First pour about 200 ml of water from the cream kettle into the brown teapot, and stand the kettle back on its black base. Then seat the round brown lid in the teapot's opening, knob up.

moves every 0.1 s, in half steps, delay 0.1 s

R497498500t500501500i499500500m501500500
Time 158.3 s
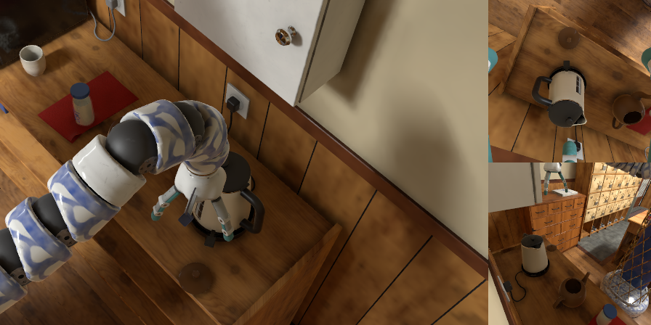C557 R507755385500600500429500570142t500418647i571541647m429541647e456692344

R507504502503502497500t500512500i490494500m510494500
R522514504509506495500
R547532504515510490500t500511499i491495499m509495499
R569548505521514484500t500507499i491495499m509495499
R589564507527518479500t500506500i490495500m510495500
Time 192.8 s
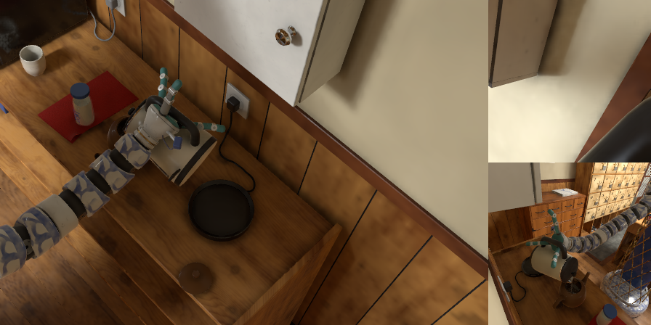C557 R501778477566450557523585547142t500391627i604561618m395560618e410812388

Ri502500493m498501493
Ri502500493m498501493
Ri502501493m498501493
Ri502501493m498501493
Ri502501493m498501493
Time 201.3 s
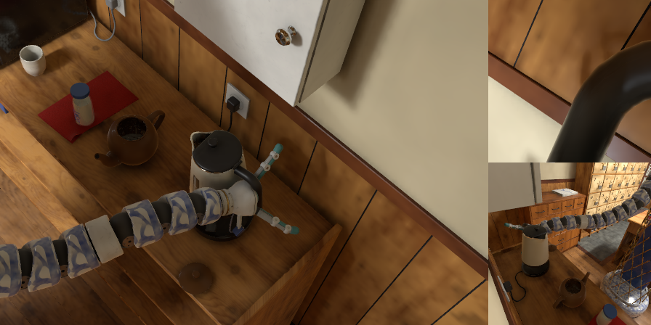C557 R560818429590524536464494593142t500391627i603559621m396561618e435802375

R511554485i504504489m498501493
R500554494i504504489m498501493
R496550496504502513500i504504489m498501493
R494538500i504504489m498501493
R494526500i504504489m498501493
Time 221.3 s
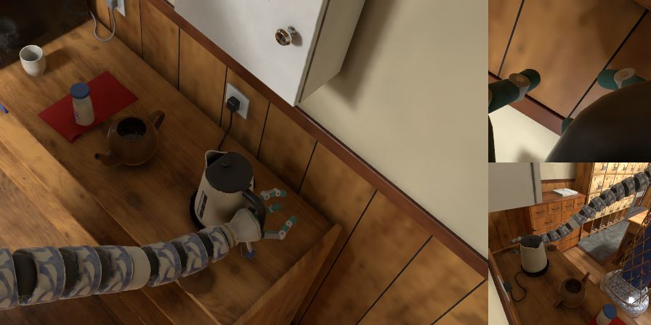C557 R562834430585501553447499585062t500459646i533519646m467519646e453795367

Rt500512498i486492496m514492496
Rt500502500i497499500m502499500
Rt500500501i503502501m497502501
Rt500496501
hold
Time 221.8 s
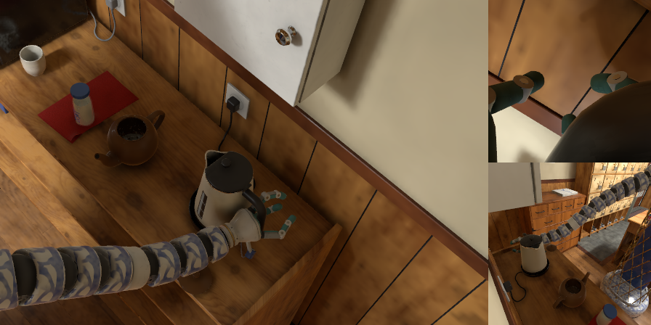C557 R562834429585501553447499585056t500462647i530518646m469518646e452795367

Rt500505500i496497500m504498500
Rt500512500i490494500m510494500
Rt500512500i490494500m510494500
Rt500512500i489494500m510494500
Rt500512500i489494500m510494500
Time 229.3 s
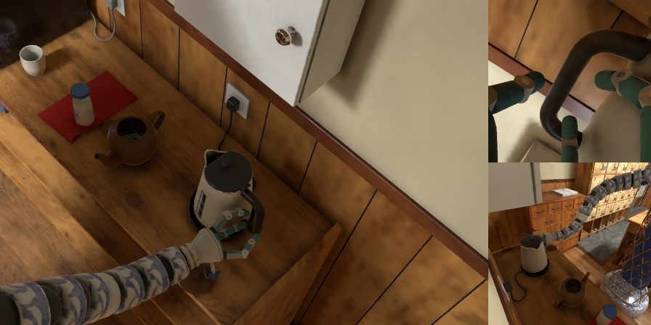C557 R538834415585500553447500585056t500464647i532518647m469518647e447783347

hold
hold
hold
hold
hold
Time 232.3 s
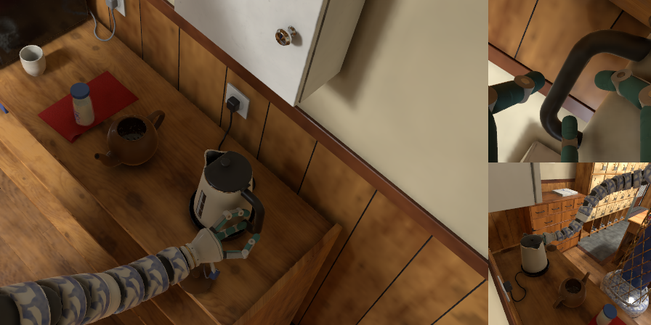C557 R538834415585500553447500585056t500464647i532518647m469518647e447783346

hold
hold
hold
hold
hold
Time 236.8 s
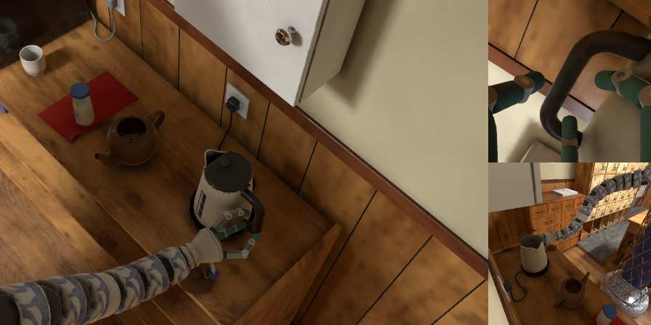C557 R538834415585500553447500585056t500464647i532518647m469518647e447783346

hold
hold
hold
hold
hold
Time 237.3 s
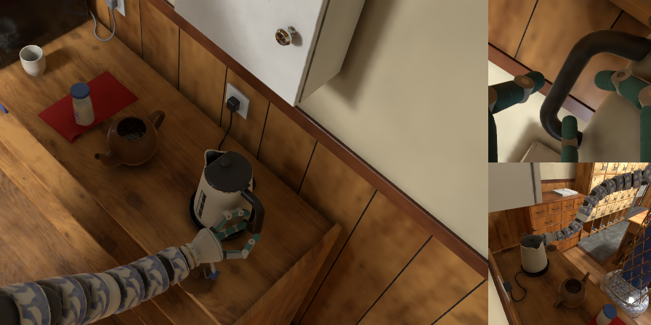C557 R538834415585500553447500585056t500464647i532518647m469518647e447783346

hold
hold
hold
hold
hold
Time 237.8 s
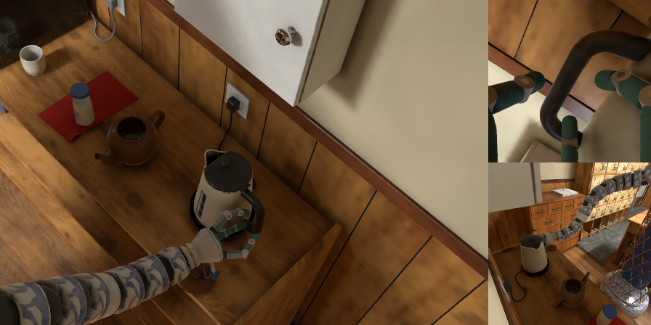C557 R538834415585500553447500585056t500464647i532518647m469518647e447783347

hold
hold
hold
hold
hold
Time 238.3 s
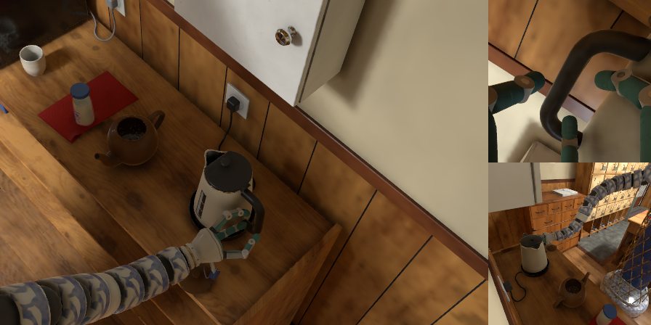C557 R538834415585500553447500585056t500464647i532518647m469518647e447783346

hold
hold
hold
hold
hold
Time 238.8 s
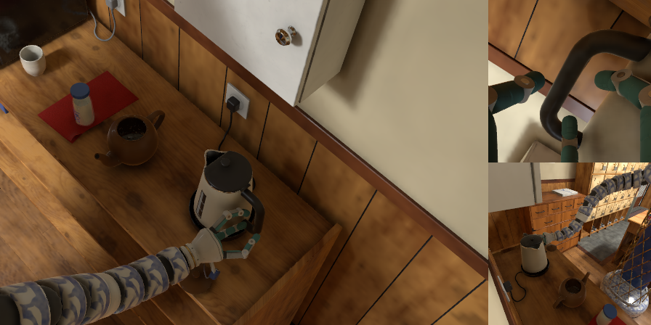C557 R538834415585500553447500585056t500464647i532518647m469518647e447783347

hold
hold
hold
hold
hold
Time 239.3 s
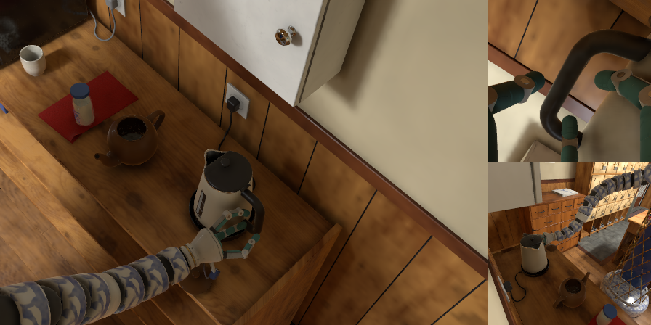C557 R538834415585500553447500585056t500464647i532518647m469518647e447783346

hold
hold
hold
hold
hold
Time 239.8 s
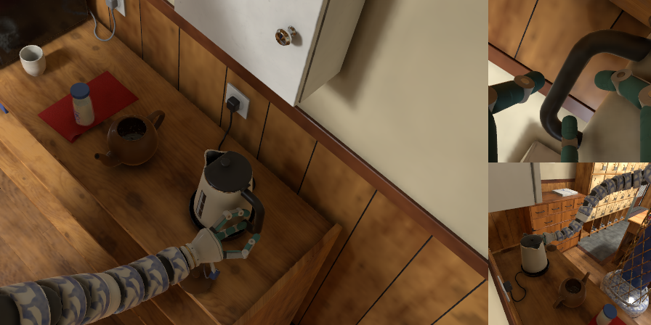C557 R538834415585500553447500585056t500464647i532518647m469518647e447783346

hold
hold
hold
hold
hold
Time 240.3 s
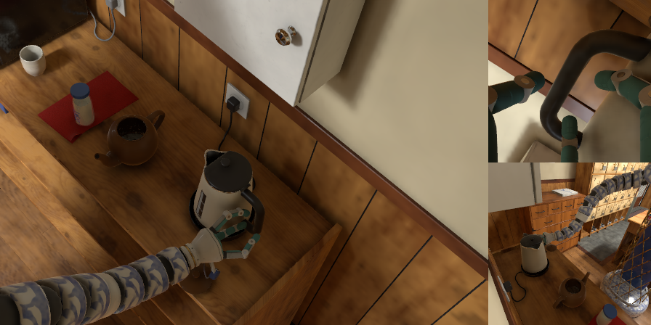C557 R538834415585500553447500585056t500464647i532518647m469518647e447783346

hold
hold
hold
hold
hold
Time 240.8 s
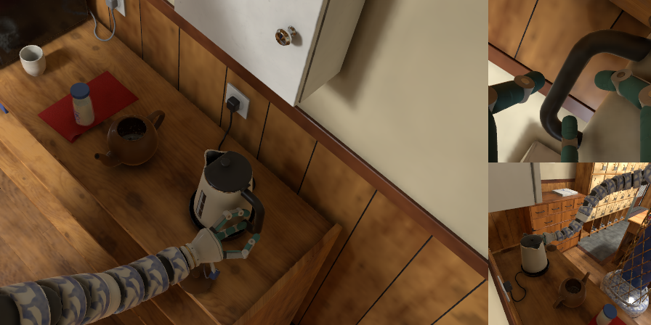C557 R538834415585500553447500585056t500464647i532518647m469518647e447783346

hold
hold
hold
hold
hold
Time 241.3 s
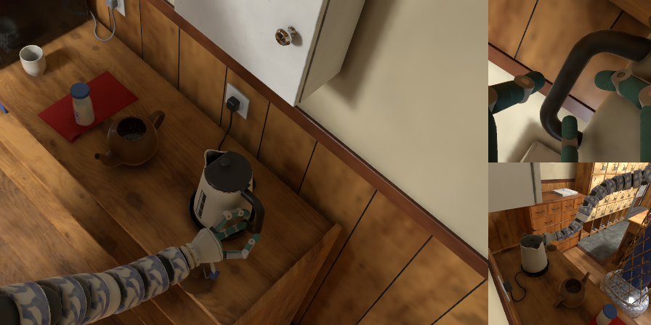C557 R538834415585500553447500585056t500464647i532518647m469518647e447783346

hold
hold
hold
hold
hold
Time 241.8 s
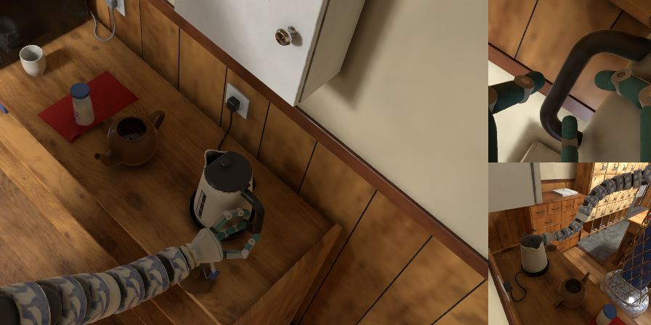C557 R538834415585500553447500585056t500464647i532518647m469518647e447783347

hold
hold
hold
hold
hold
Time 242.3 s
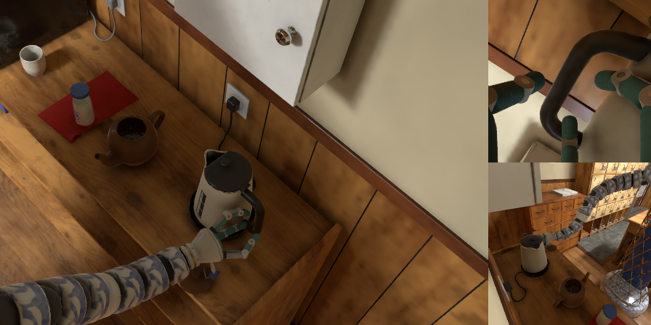C557 R538834415585500553447500585056t500464647i532518647m469518647e447783346

hold
hold
hold
hold
hold
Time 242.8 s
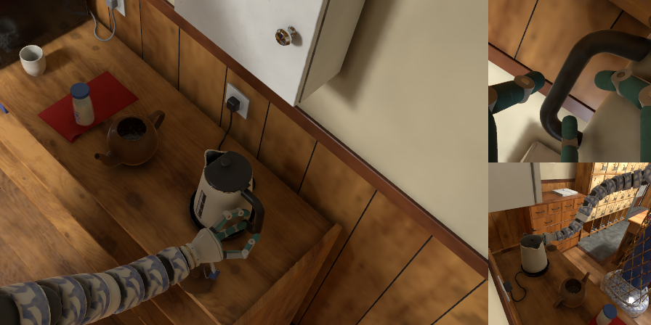C557 R538834415585500553447500585056t500464647i532518647m469518647e447783346

hold
hold
hold
hold
hold
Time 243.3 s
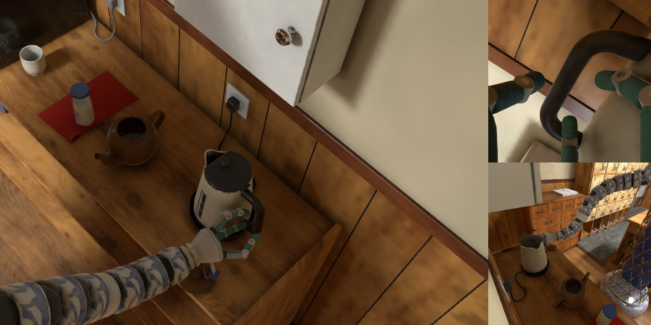C557 R538834415585500553447500585056t500464647i532518647m469518647e447783347

hold
hold
hold
hold
hold
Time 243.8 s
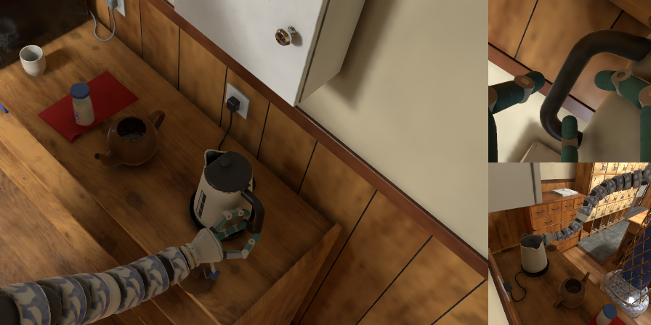C557 R538834415585500553447500585056t500464647i532518647m469518647e447783347

hold
hold
hold
hold
hold
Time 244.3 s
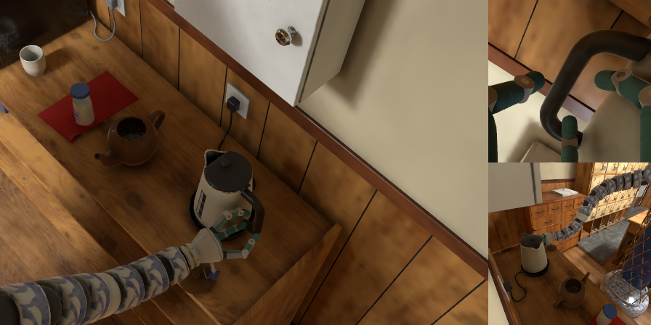C557 R538834415585500553447500585056t500464647i532518647m469518647e447783346

hold
hold
hold
hold
hold
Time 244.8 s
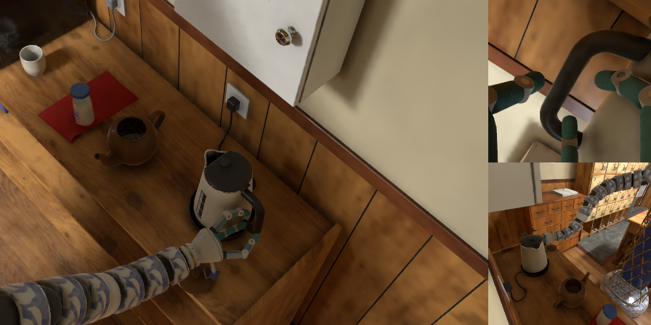C557 R538834415585500553447500585056t500464647i532518647m469518647e447783346

hold
hold
hold
hold
hold
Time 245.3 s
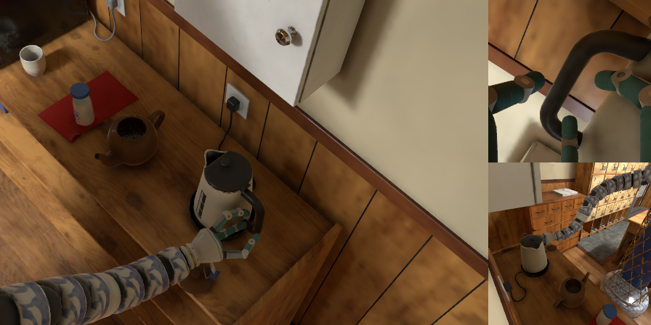C557 R538834415585500553447500585056t500464647i532518647m469518647e447783347

hold
hold
hold
hold
hold
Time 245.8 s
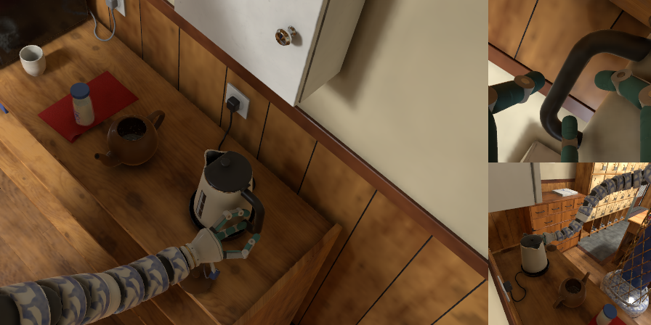C557 R538834415585500553447500585056t500464647i532518647m469518647e447783346

hold
hold
hold
hold
hold
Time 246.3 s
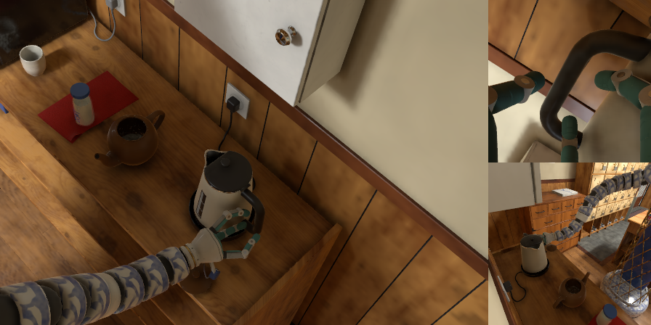C557 R538834415585500553447500585056t500464647i532518647m469518647e447783346

hold
hold
hold
hold
hold
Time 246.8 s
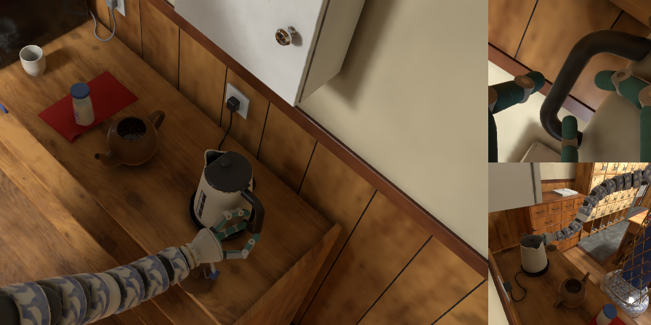C557 R538834415585500553447500585056t500464647i532518647m469518647e447783346

hold
hold
hold
hold
hold
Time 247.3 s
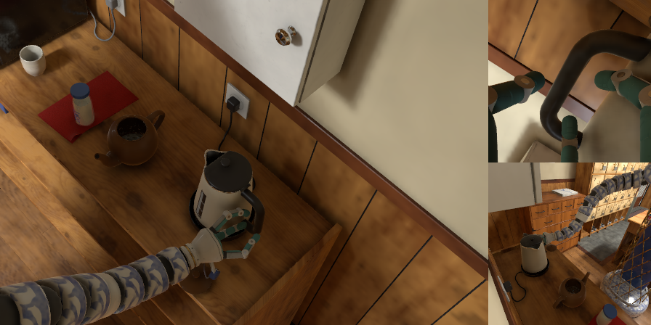C557 R538834415585500553447500585056t500464647i532518647m469518647e447783346

hold
hold
hold
hold
hold
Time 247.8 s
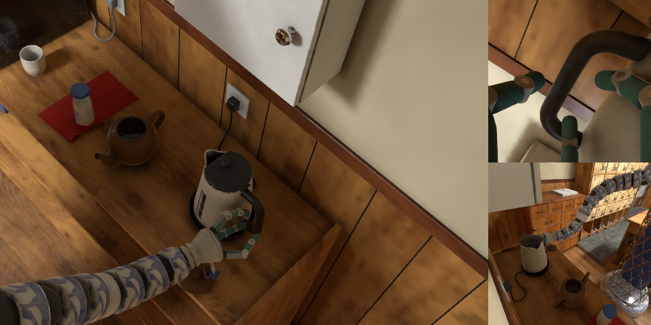C557 R538834415585500553447500585056t500464647i532518647m469518647e447783346

hold
hold
hold
hold
hold
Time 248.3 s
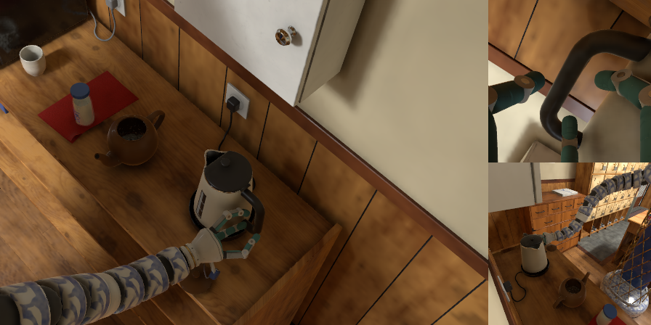C557 R538834415585500553447500585056t500464647i532518647m469518647e447783346

hold
hold
hold
R497498500e493514493
Re485522486
